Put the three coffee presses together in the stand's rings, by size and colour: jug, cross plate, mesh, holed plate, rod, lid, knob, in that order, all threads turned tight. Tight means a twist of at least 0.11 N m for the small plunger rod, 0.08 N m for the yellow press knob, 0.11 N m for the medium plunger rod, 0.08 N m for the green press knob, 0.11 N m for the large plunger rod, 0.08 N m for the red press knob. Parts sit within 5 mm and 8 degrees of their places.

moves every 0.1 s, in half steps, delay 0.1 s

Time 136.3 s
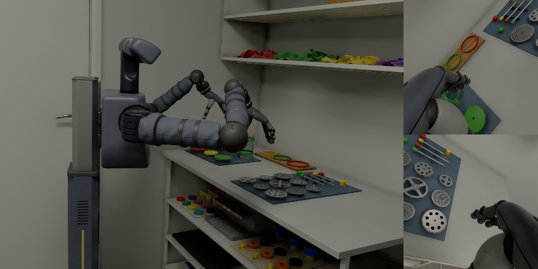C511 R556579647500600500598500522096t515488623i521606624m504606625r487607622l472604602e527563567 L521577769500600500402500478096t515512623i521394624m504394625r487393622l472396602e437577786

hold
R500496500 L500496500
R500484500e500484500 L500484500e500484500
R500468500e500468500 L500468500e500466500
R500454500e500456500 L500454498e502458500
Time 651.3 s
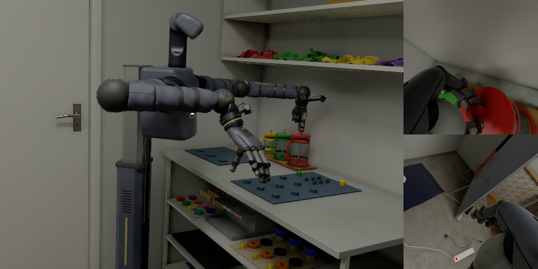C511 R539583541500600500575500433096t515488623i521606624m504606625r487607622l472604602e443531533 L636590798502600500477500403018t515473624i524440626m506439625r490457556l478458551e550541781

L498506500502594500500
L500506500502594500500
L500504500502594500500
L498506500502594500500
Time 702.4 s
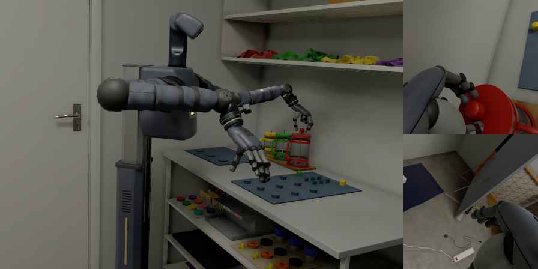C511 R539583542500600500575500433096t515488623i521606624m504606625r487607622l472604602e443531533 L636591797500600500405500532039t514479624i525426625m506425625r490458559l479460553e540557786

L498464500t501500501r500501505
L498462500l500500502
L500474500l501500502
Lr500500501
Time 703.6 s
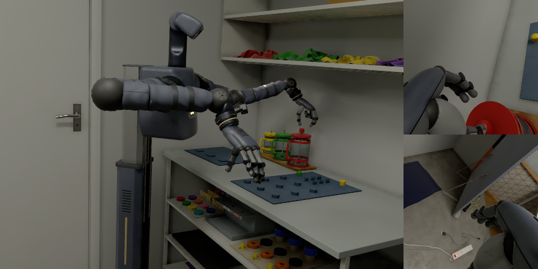C511 R533583539500600500572500430096t515488623i521606624m504606625r487607622l472604602e437531534 L641582790500600500407500536042t515482625i524425625m506424625r490460566l479461559e546554783

B500500445
L500498498 B500500438
B500500432
R498500499 L500500498 B500500427
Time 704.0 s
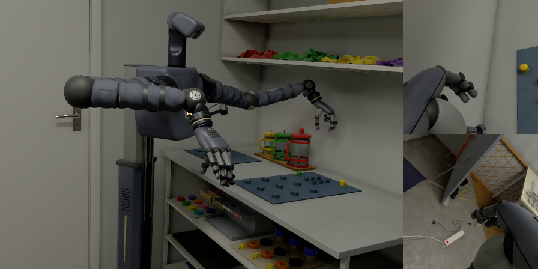C511 R511583529500600500560500420096t515488623i521606624m504606625r487607622l472604602e415531540 L658582760500600500414500551042t515482625i524425625m506424625r490460566l479461559e563554768

L500500498 B500500423
B500500421
B500500421
L500500500 B500500422
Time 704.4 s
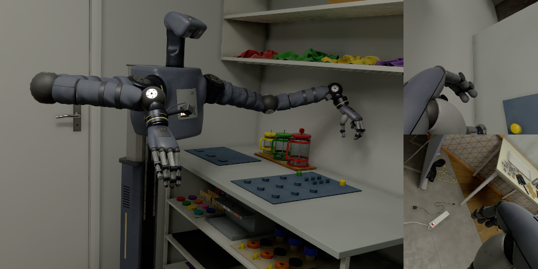C511 R477583522500600500540500408096t515488623i521606624m504606625r487607622l472604602e387531555 L673582713500600500428500569042t515482625i524425625m506424625r490460566l479461559e583554743

B500500424
B500500428
B500500433
B500500440
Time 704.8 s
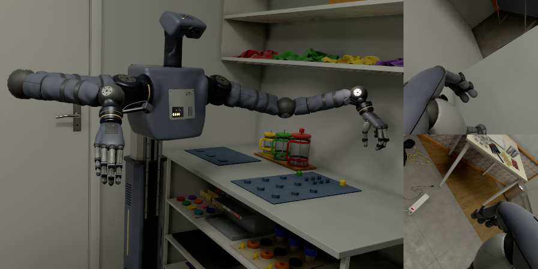C511 R443583523500600500517500402096t515488623i521606624m504606625r487607622l472604602e362531576 L677583663500600500446500584042t515481625i524425625m506424625r490460566l479461559e596554713

L500498502 B500500448
R502498501 B500500457
L501500504 B500500466
B500500476
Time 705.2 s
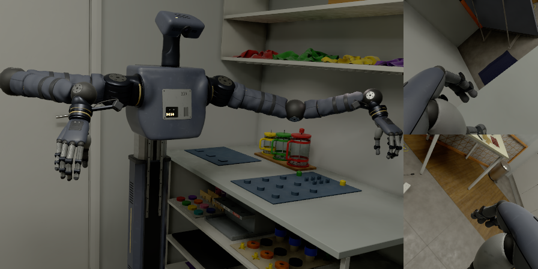C511 R419583528500600500501500400096t515488623i521606624m504606625r487607622l472604602e348531594 L673582628500600500460500592042t515481625i524425625m506424625r490460566l479461559e602554691

R502500500 L501500504 B500500487
R504500499 L501500506 B497500496
B486500501
L500500502 B471500501
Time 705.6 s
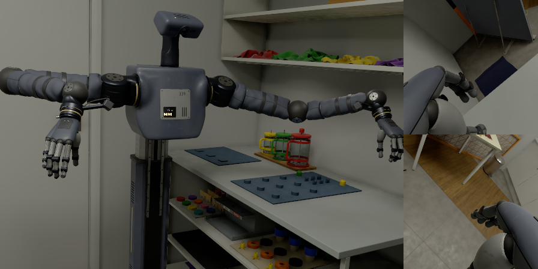C511 R413583530500600500496500400096t515488623i521606624m504606625r487607622l472604602e345531599 L671582619500600500464500593042t515481625i524425625m506424625r490460566l479461559e602554685

B457500501
B449500500
B446500500
B450500500
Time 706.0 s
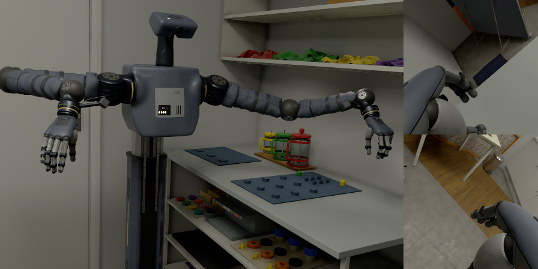C511 R405583545500600500496500400096t515488623i521606624m504606625r487607622l472604602e337531614 L664582635500600500464500593042t515481625i524425625m506424625r490460566l479461559e594554700

B460500500
B475500500
B490500500
hold
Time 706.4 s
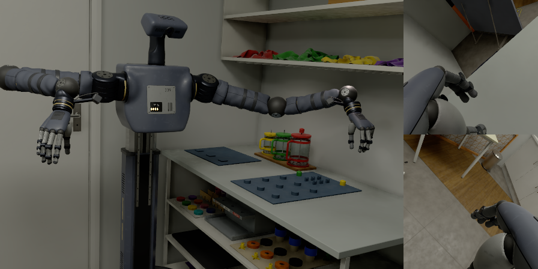C511 R396582562500600500496500400096t515488623i521606624m504606625r487607622l472604602e329531629 L655582651500600499464500593042t515481625i524425625m506424625r490460566l479461559e586554716

L503506493502500500500
hold
hold
hold
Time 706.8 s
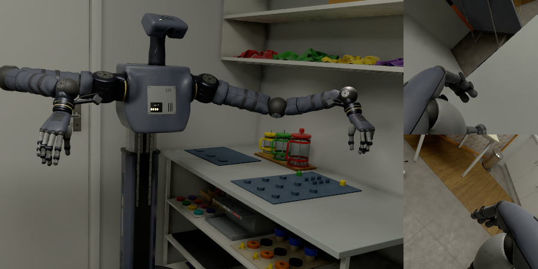C511 R397583561500600501497501400096t515488623i521606624m504606625r487607622l472604602e329531630 L655583650500600501464499593042t515481625i524425625m506424625r490460566l479461559e586554716

hold
hold
L506512515500488500500
L509522537500476500500
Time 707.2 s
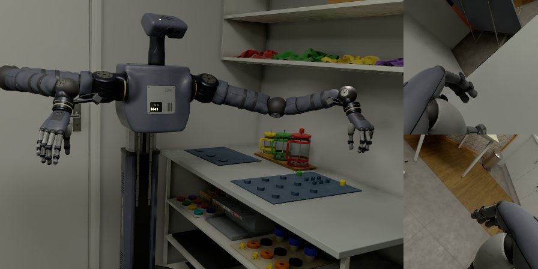C511 R397583561500600500497500400096t515488623i521606624m504606625r487607622l472604602e329531630 L655582650500600500464500593042t515481625i524425625m506424625r490460566l479461559e586554716

L513532556500462500500
L516542568500452500500
L519550578500446500500
L519552582500442500500
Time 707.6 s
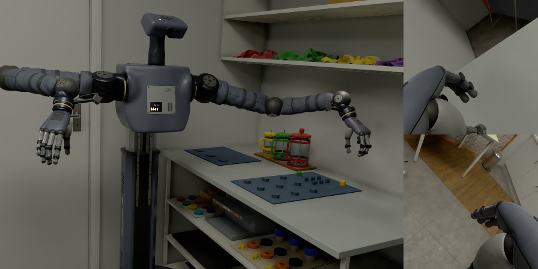C511 R397583561500600500497500400096t515488623i521606624m504606625r487607622l472604602e329531630 L658589662500600501441499580042t515481625i524425625m506424625r490460566l479461559e584555730

L520554584500440500500
L520554584500440500500
L520556586500440500500
L520556586500440500500
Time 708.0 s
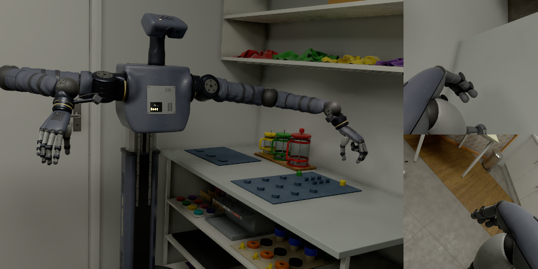C511 R397583561500600500497500400096t515488623i521606624m504606625r487607622l472604602e329531630 L662601680500600501412500547042t515481625i524425625m506424625r490460566l479461559e581545744

L520554586500438500500
L522554585500438500500
L523554587500440500500
L520556584500440500500
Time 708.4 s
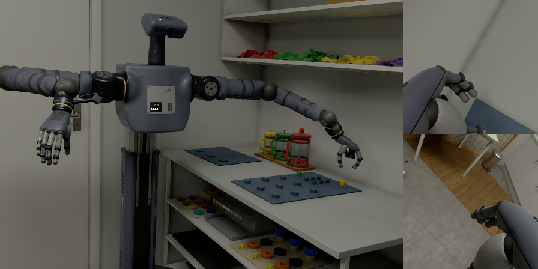C511 R397583561500600500496500400096t515488623i521606624m504606625r487607622l472604602e329531630 L666613699500600500400500503042t515481625i524425625m506424625r490460566l479461559e580540746

L518550576500446500500
L515542564500454500500
L512530549500464500500
L507522531502476500500
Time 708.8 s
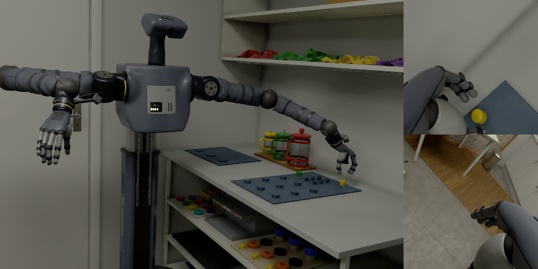C511 R397583561500600500497500400096t515488623i521606624m504606625r487607622l472604602e329531630 L670624716500600500407500464042t515481625i524425625m506424625r490460566l479461559e580550745

L504510516502488500500
hold
hold
L498500500500500500500
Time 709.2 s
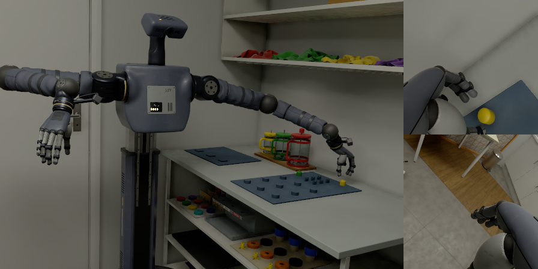C511 R397583561500600500496500400096t515488623i521606624m504606625r487607622l472604602e329531630 L671627720500600500412500453042t515481625i524425625m506424625r490460566l479461559e580554743

hold
L500500500
L500502500
L500514500
L500528500
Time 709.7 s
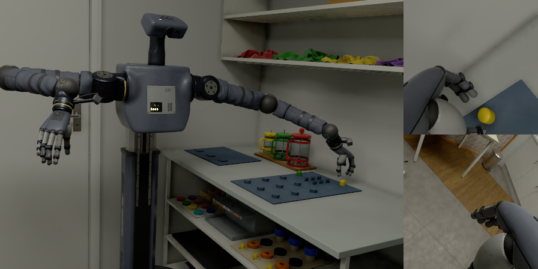C511 R397583561500600500497500400096t515488623i521606624m504606625r487607622l472604602e329531630 L671627720500600500412500453042t515481625i524425625m506424625r490460566l479461559e580554743

L500534500
L502532500
L500528500
L498522500
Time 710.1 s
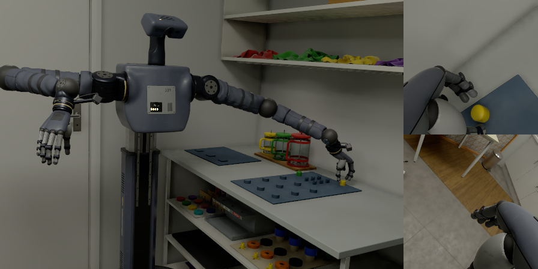C511 R397583561500600500497500400096t515488623i521606624m504606625r487607622l472604602e329531630 L671633720500600500412500453042t515481625i524425625m506424625r490460566l479461559e579559741

L500510502
L500504500
hold
hold
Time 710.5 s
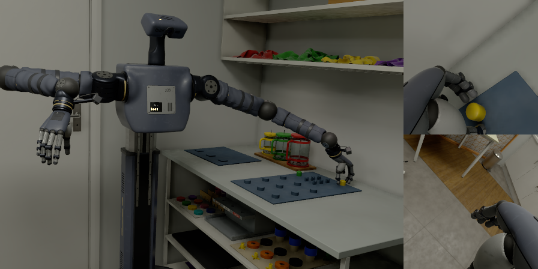C511 R397583561500600500497500400096t515488623i521606624m504606625r487607622l472604602e329531630 L671636720500600500412500453042t515481625i524425625m506424625r490460566l479461559e579561740

hold
L500498500
L500496502
hold
hold
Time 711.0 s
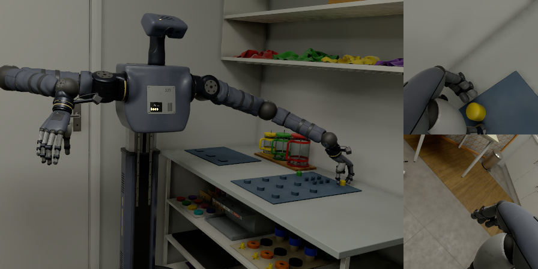C511 R397583561500600500497500400096t515488623i521606624m504606625r487607622l472604602e329531630 L671636720500600500412500453042t515481625i524425625m506424625r490460566l479461559e579561740

hold
Lt500491500i500508500m500507501
Lt500487500i500512500m500511501
Lt500488500i500512500m500512500
Lt500497499i500502500m500502499
Lt501493498i499503499m500503499r500500499l500500499
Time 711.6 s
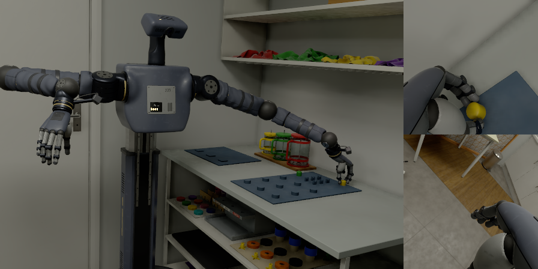C511 R397583561500600500497500400096t515488623i521606624m504606625r487607622l472604602e329531630 L671636720500600500412500453022t515471625i524435626m506434626r490460566l479461559e579561740

Lt501487496i499505498m500504498r500500497l501500497
Lt501486496i499507498m500506498
Li499508498m500506498r500500497l501499497
Lr500500497l501499497
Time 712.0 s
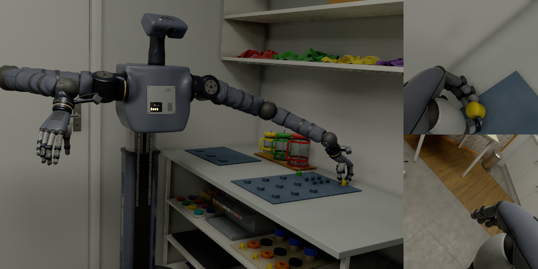C511 R397583561500600500497500400096t515488623i521606624m504606625r487607622l472604602e329531630 L671636720500600500412500453019t515469624i524435625m506435625r490460564l479461557e579561740

hold
Lm500506498r500500497l500500498
Lr500500497l500500498
hold
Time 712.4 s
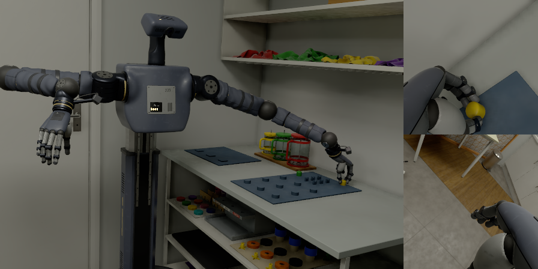C511 R397583561500600500497500400096t515488623i521606624m504606625r487607622l472604602e329531630 L671636720500600500412500453018t515469624i524436625m506435625r490460560l479460554e579561740

hold
Lr500499498l500499499
hold
L500502500
hold
Lt502488497r499499499l500499499
